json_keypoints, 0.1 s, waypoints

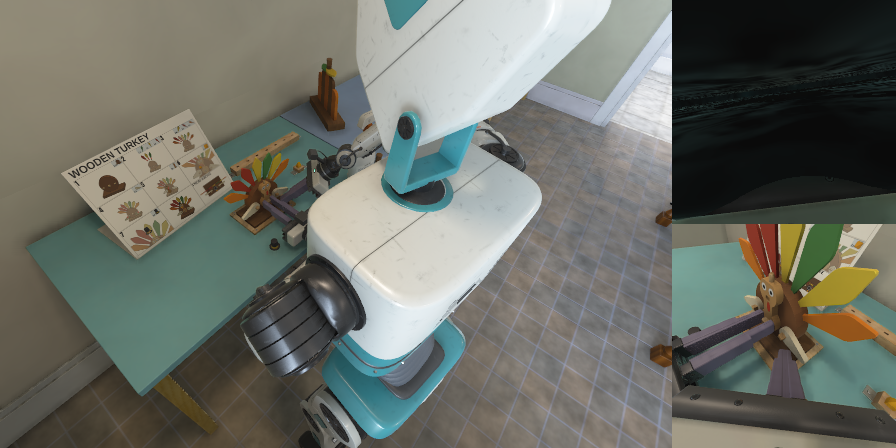R 559 -106 33, 44 58 -68, 80 -60 1, 0. L 549 -41 62, 99 15 0, -15 99 0, 19. Base. Camera -101 334 820, 45 -48 -75, -66 -74 7
{"right": {"points": [506.2, -175.8, 114.7, 551.2, -99.8, 32.9, 567.3, -111.7, 33.1]}, "left": {"points": [430.0, -59.5, 62.4, 545.5, -21.7, 62.2, 551.6, -60.4, 62.4]}, "base": [0.0, 0.0, 0.000]}

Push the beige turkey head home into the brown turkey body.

{"right": {"points": [503.5, -177.7, 99.7, 545.6, -103.3, 15.0, 561.8, -115.1, 15.0]}, "left": {"points": [443.8, -56.5, 63.1, 559.3, -18.2, 62.5, 565.5, -57.2, 62.3]}, "base": [0.2, 0.0, 0.000]}
